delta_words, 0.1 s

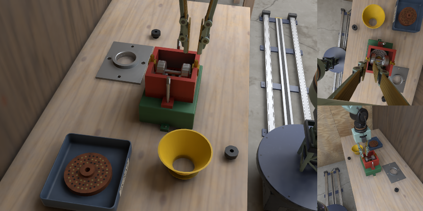R 98 516 736, 0 100 0, -99 0 16, 24. Camera 1555, 1 72 70, 100 -1 0

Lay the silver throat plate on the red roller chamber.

R left 39 up 6 away 37 ccw 7
